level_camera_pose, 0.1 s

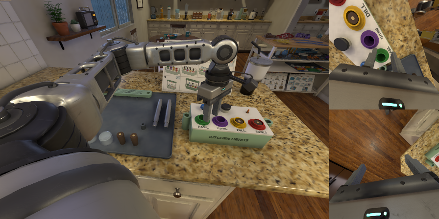R 466 95 -79, 0 100 0, -69 0 72, 110. L 160 300 328, 7 99 -8, -78 0 -63, 39. Base. Head 46 40. Camera 435, 0 64 77, 100 0 0
R617524230500600500431500572110 L540575332507599492422500437039 B500500500 E500500

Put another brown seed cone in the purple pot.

L527577331506599492422499437039
